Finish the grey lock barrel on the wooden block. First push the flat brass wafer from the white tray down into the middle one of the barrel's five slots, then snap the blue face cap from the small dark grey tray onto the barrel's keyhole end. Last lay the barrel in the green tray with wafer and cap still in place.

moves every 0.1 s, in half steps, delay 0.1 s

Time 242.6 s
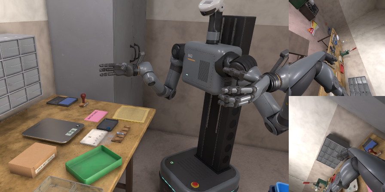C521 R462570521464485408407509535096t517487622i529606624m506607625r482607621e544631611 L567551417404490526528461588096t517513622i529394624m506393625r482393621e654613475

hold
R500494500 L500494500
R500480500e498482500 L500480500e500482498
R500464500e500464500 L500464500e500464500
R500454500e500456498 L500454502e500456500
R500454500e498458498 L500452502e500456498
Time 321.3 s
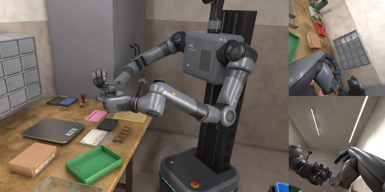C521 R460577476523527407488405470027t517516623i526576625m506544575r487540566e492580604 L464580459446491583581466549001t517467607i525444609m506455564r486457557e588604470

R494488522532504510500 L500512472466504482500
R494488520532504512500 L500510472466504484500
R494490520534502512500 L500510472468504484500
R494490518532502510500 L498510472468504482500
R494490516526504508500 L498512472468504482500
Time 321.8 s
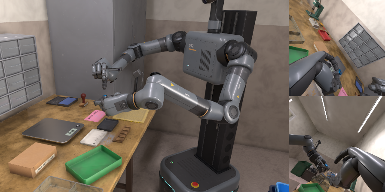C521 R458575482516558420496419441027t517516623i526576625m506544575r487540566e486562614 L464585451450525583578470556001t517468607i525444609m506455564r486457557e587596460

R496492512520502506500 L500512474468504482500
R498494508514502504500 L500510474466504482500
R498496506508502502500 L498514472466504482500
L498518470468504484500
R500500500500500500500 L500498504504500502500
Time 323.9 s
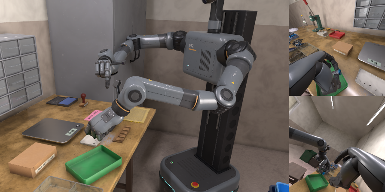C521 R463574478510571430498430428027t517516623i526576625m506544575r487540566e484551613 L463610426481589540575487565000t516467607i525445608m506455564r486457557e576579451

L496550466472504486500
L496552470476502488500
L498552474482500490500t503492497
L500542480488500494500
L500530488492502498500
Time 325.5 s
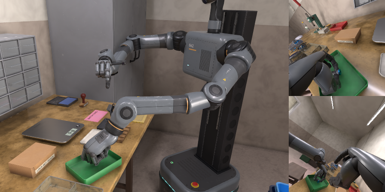C521 R463574478511571430498430429027t517516623i526576625m506544575r487540566e484551612 L463629416493598518576494565000t516466607i525445608m506455563r486457557e569578456

L500508500
L500508500
L500508500
L500506500
L500506500
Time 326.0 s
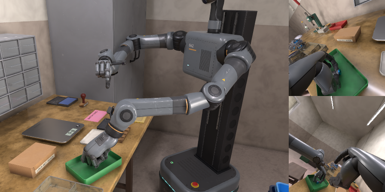C521 R463574478511571430498430429027t517516623i526576625m506544575r487540566e484551612 L462632416493598518576494565000t516466607i525445608m506455563r486457557e568578457

L500508500
L500508500
L500508500
L500508502
L500500500
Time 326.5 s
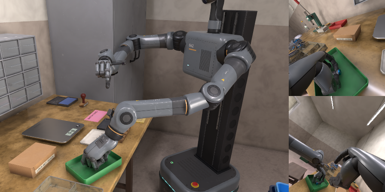C521 R463574478511571430498430429027t517516623i526576625m506544575r487540566e484551612 L462634416493598518576494565000t516466607i525445608m506455563r486457557e568579457

hold
L500500500
hold
hold
hold
Li499507497
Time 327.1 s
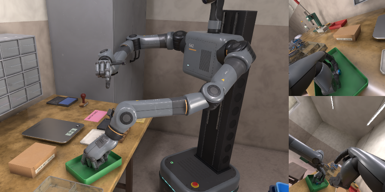C521 R463574478511571430498430429027t517516623i526576625m506544575r487540566e484551612 L462634416493598518576494565000t516466607i525445608m506455563r486457557e568579457

Lt502496499i500503499
Lt500501500i500500499
Lt500501500i500499500
L500500500t500502500i500499500
Lt500502500i500498500
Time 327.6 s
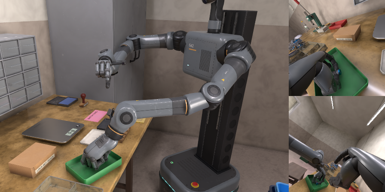C521 R463574478511571430498430429027t517516623i526576625m506544575r487540566e484551612 L462633416493598518576494565002t516468607i525443609m506455563r486457557e568579457

Lt500504500i500496500
Lt500508502i501490500m500501505r500502504
Lt501505500i501490500m500500506r500501505
Lt501502500i501492500m500500506r500501505
Li500499500m500500506r500501505
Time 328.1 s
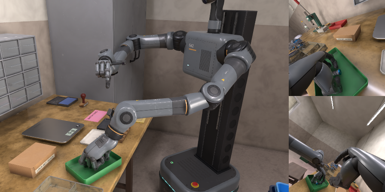C521 R463574478511571430498430429027t517516623i526576625m506544575r487540566e484551612 L462633416493598518576494565014t517475608i526433608m506456568r487458561e568579457

L500492500m500501505r500501505
L502480500i500502501
L502456500m500500502
L502434500
L516420502
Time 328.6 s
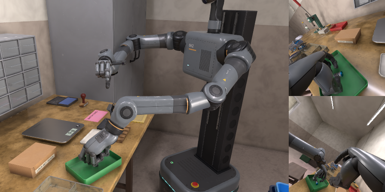C521 R463574478511571430498430429027t517516623i526576625m506544575r487540566e484551612 L463627416493598518576494565013t517474608i526434609m506456574r487459566e569578456

L536418504
L554428501
L562444501
L552466501
L532484502502500498500
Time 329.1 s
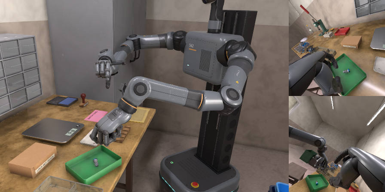C521 R463574478511571430498430429027t517516623i526576625m506544575r487540566e484551612 L475608416492598517576495565013t517474608i526434609m506456575r487459566e581578448

L514496500
L504500500
hold
hold
hold
